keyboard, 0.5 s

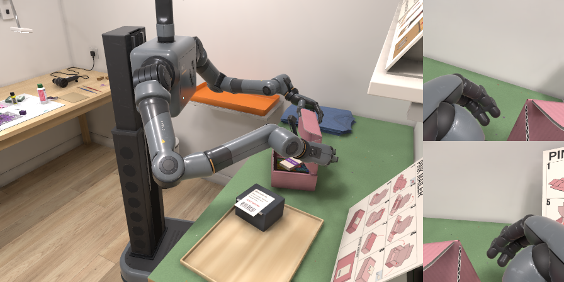R 374 570 933, 26 64 72, 94 0 -34, 46, tips 16 15 123, 26 78 124, 6 78 125, -13 40 67. L 418 569 1201, 2 65 -76, -100 1 -1, 46, tips 16 -16 124, 26 -78 125, 6 -78 125, -13 -40 66. Base. Camera 741, 0 49 87, 100 -1 0

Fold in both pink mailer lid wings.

R> d3 w29 q5 thumb 1 0 1 L> a7 f1 s27 e5
